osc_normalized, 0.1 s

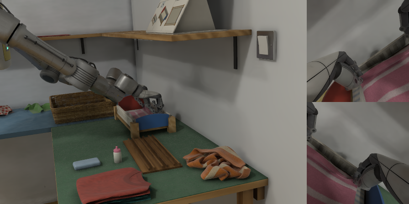R 767 57 84, 24 0 -97, 97 0 24, 0, tips 18 45 133, 25 55 133, 8 54 136, -11 46 60. L 769 271 84, 24 0 -97, -97 1 -24, 0, tips 17 -41 133, 24 -56 134, 6 -51 135, -11 -46 60. Base. Camera 253 -1503 517, 30 93 -22, 95 -32 -7

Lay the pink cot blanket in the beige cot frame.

[0.000, 0.000, 0.000, 0.000, 0.000, 0.000, 1.00, -0.006, -0.044, 0.012, 0.003, 0.030, 0.008, 0.003, 0.045, 0.012, 0.000, -0.005, 0.017, 0.000, 0.000, 0.000, 0.000, 0.000, 0.000, 1.00, -0.006, 0.039, 0.011, 0.007, -0.030, 0.007, 0.004, -0.043, 0.012, 0.000, 0.003, 0.017, 0.000, 0.000, 0.000]
